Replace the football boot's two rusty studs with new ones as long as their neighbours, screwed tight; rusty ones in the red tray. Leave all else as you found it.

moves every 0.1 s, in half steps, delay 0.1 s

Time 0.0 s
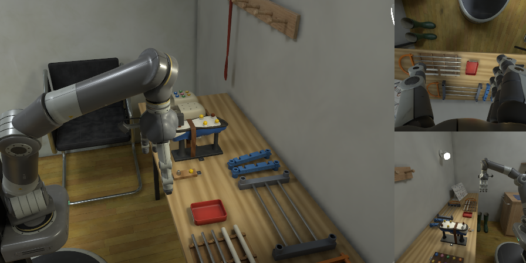C533 R481647433500600500474500596153t500408676i530590678m500590678r470590678e392621431

hold
R500498500
R500492500e500492500
R500484500e500484500
R499478502e498476499
R500472500e498470499
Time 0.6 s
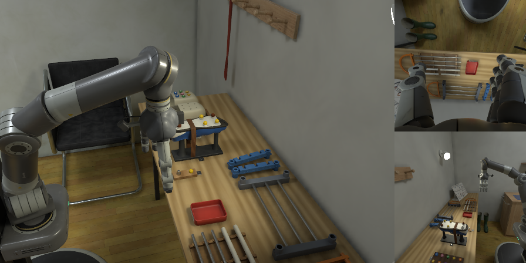C533 R481645433500600500474500596153t500408676i530590678m500590678r470590678e392619431

R500464500e500464500
R500458500e502460501
R500452500e502458504
R500448500e504458505
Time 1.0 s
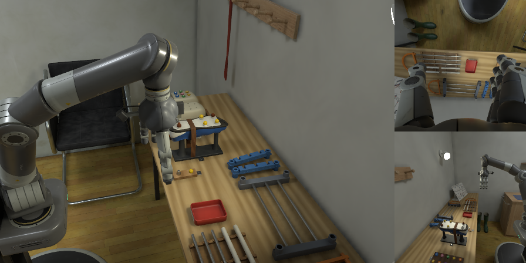C533 R481636433500600500474500596153t500408676i530590678m500590678r470590678e392609431

R500452500e502458504
R500460500e500460500
R500462500e500460500
R500460500e500460500
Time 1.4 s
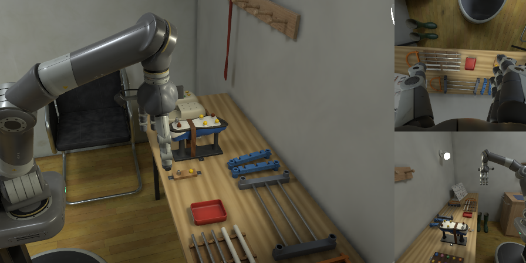C533 R481626433500600500474500596153t500408676i530590678m500590678r470590678e393602432

R500458500e500460500
R500458500e500460500
R500460500e500460500
R500464500e499460497
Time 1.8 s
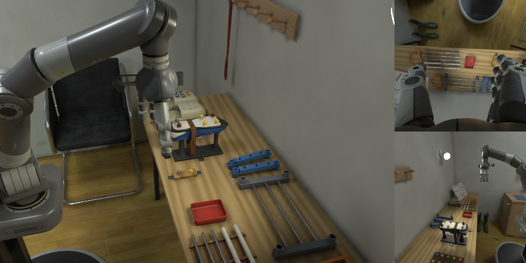C533 R481617433500600500474500596153t500408676i530590678m500590678r470590678e393593432

R500460500e500460500
R501460498e500460500
R500462500e498460499
R500458500e500460500
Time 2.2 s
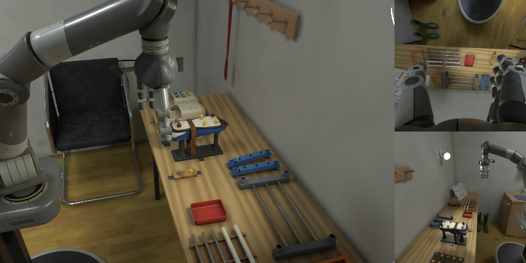C533 R481608433500600500474500596153t500408676i530590678m500590678r470590678e393584432

R500458500e500460500
R500462500e498460499
R500460500e500460500
R500458500e500460500
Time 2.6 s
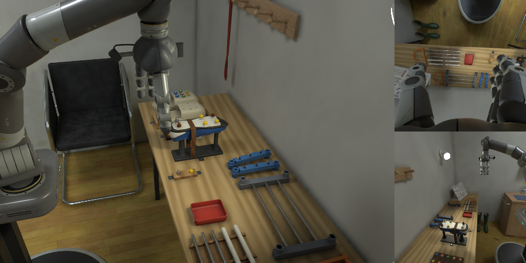C533 R481600433500600500474500596153t500408676i530590678m500590678r470590678e393575432

R500458500e500460500
R500462500e498460499
R500460500e500460500
R500458500e500460500
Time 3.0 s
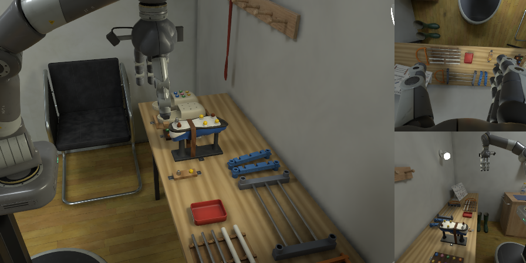C533 R481590433500600500474500596153t500408676i530590678m500590678r470590678e393566432

R500460500e500458500
R500458500e499458502
R500460500e500458500
R499460502e498460499
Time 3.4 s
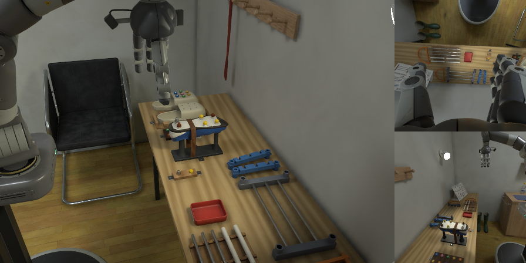C533 R481581433500600500474500596153t500408676i530590678m500590678r470590678e393557432

R500460500e498460499
R500458500e500460500
R500460500e500460500
R500460500e500460500
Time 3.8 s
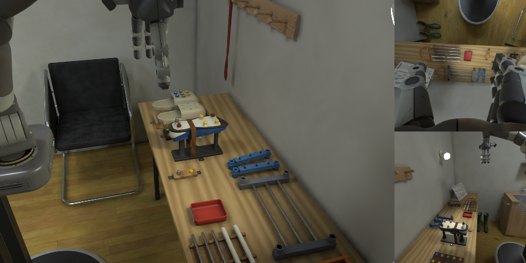C533 R481572433500600500474500596153t500408676i530590678m500590678r470590678e393547432

R500464500e497460498
R500470500e494460494
R500476500e494468494
R500484500e498480496
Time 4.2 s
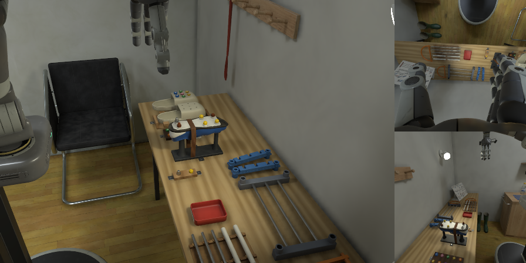C533 R481564433500600500474500596153t500408676i530590678m500590678r470590678e392538431

R500492500e500492500
R500496500
hold
hold
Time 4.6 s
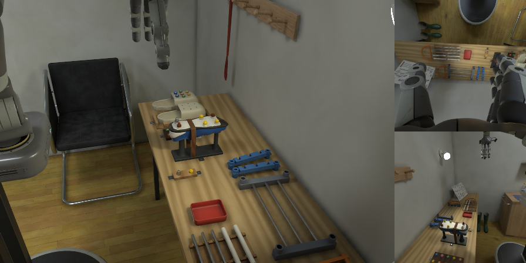C533 R481562433500600500474500596153t500408676i530590678m500590678r470590678e392536431

hold
B503500499
B512500495
R502500501 B525500488
B537499482
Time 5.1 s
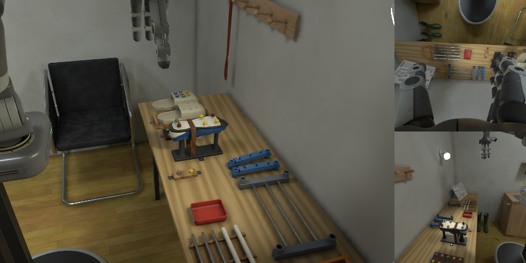C533 R482562433500600500474500597153t500408676i530590678m500590678r470590678e394536431

B547499478
B555499477
B560499474
B562498472
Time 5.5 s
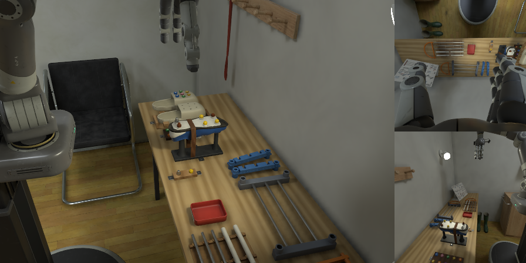C533 R500562429500600500480500598153t500408676i530590678m500590678r470590678e411536433

R501500498 B560498472
B556499476
B550499479
B541499481
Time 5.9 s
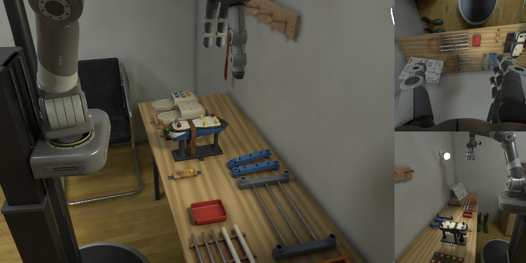C533 R523562422500600500489500599153t500408676i530590678m500590678r470590678e435536434

B529499486
B517500493
hold
R497498503
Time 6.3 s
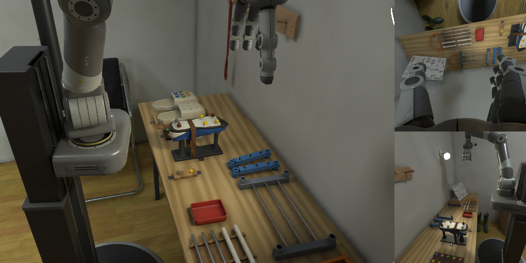C533 R535562418500600500493500600153t500408676i530590678m500590678r470590678e447536433

hold
hold
hold
hold
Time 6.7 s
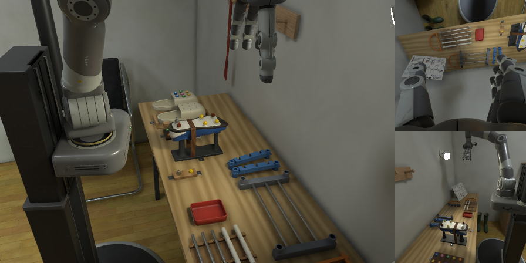C533 R535562418500600500493500600153t500408676i530590678m500590678r470590678e447536433

hold
hold
hold
hold
Ri500501499r500501499
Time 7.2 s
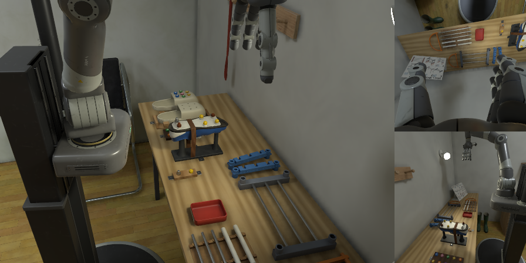C533 R535562418500600500493500600153t500408676i530590678m500590678r470590678e447536433

Ri500509496r500509496
Ri500517491r500517491
Ri500524487r500524487
Ri500519488r500519488
Ri500516489r500516489
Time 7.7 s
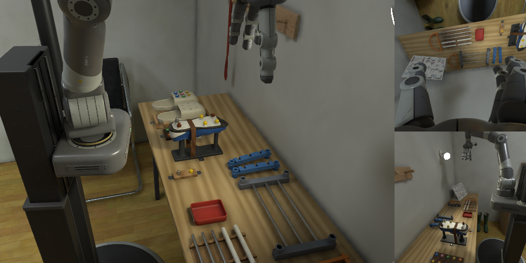C533 R535562418500600500493500600153t500408676i530609669m500590678r470609669e447536433

Ri500512490r500512490
Ri500508494r500508494
Ri500505496r500505496
R499502504t500507500m500494500
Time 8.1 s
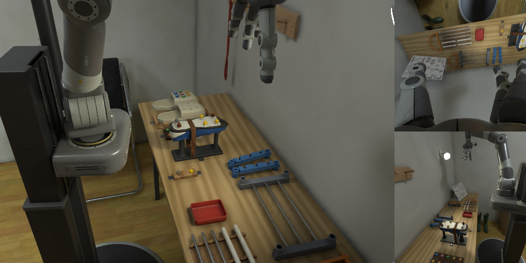C533 R535562418500600500493500600153t500407676i530623658m500590678r470623658e447536433

R497508509500498500500t500512500i500501499m500488500r500501499
R493516521500494500500t500511500
R488526534500490500500t500510499m500490499
R485536544500488500500t500508499m500489499
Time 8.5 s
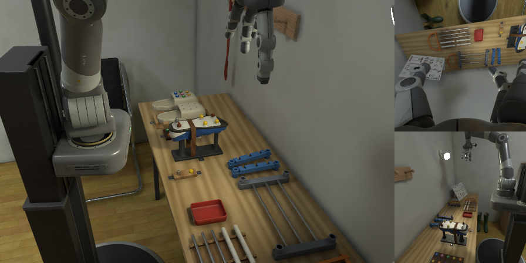C533 R534565421500600500490500599137t500418676i530624657m500579679r470624657e445535433

R481546557500486500500t500507500m500489500e454490503
R477556568500484500500t500506500m500488500e451492502
R474564578500480500500t500507500m500487500e452494498
R472568583503478499500t500507500m500488500
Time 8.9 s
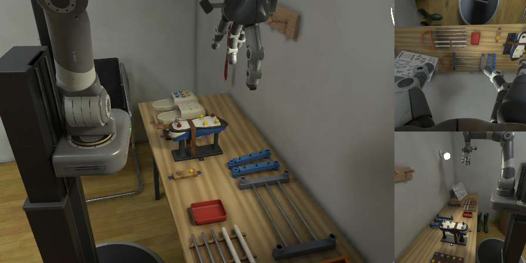C533 R529576435500600499478501598116t500426676i530625657m500565678r470625657e435533435

R471570585503478499500t500508499m500488500e474516459
R471570585502478501500t500508499m500488500e490526444
R473568584502476501500t500509500m500488500
R473570586502476501500t500509500m500488500
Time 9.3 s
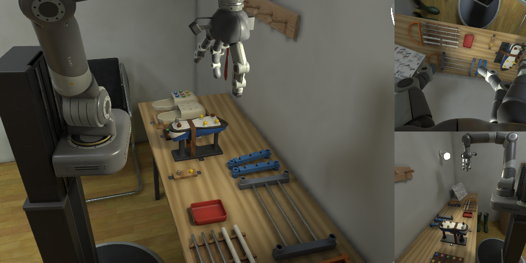C533 R523592454500600499462501592093t500435676i530625657m500551678r470625657e429535428

R470570587502478501500t500510500m500488500
R471570585503478499500t500510500m500488500
R473570584503478499500t500510500m500488500
R473570586502478501500t500511500m500488500e527504501
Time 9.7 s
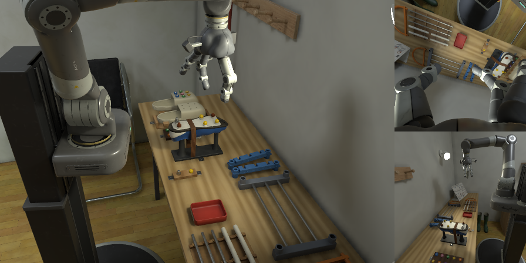C533 R516608473500600499446501584069t500445676i530625657m500537678r470625657e431538423

R472570588502478501500t500512500m500489500e533500509
R472570588502476501500t500512500m500495500e538498513
R473570586503476499500t500512500m500496500e542494521
R473572586503478499500t500512500m500498500e543492529
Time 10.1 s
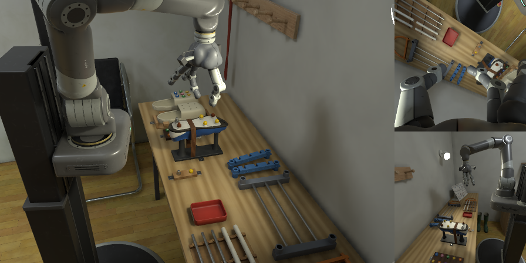C533 R510624493500600499432501573046t500457676i530625657m500526678r470625657e438537426

R473570586502478501500t500512500e545492541
R473568584504478501500t500508500e546492550
R478562577504480499500t500505498i500498502m500490497r500498502
R480556571503482499500t500502500i500500501m500499500r500500501
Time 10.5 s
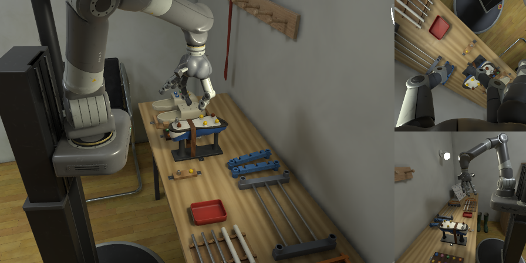C533 R504640511499600499421500561032t500469676i530625657m500524678r470625657e448535436

R481552563503482499500t500504499m500495499
R482548559503484499500t500511498i500494505m500488496r500494505
R485546556502484501500t500503501i500499500m500503501r500499500
R488544555502486501500t500501501i500503497r500503497e537504553
